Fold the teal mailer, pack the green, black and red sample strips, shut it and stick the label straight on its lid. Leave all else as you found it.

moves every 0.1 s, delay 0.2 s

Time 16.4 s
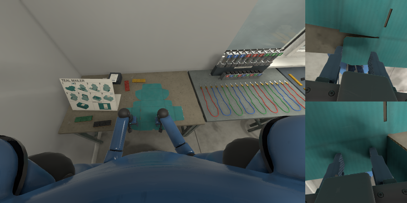C558 R518716325500600500600500504050e554655253 L462712322515599501599485505050e447655243

L508495502500500492500
L508490502501500487500
L509486502501500486500
L513485502500500486500
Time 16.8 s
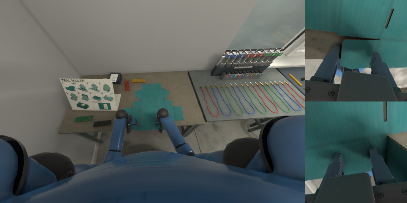C558 R518716325500600500600500504050e554655253 L463714322525597501597475504060e447655242

L518486502500500488500
L521486502500500491500
L523488502500500494500
L523491503500500495500
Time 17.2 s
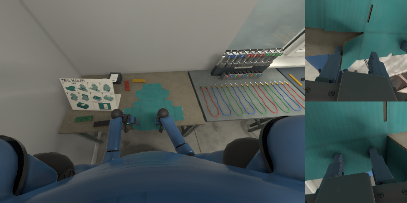C558 R518716325500600500600500504050e554655253 L468707322544590502590456504051e447655242

L526498503
L528503503
L524508503
L520512502
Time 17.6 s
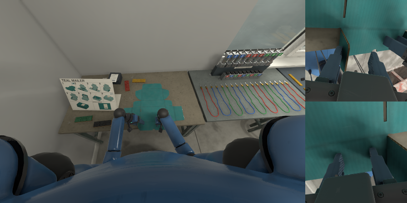C558 R518716325500600500600500504050e554655254 L479703323550587502587450504051e447655242

L517515502
L513517502
L507513502
L502504502500500500500
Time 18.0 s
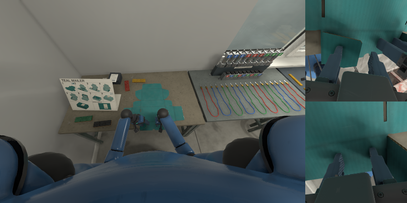C558 R518716325500600500600500504050e554655253 L488708323550587502587450504051e447655243

L497485502499500506500
L492468502499500513500
L487461501499500516500
R500509501 L484464503499500517500
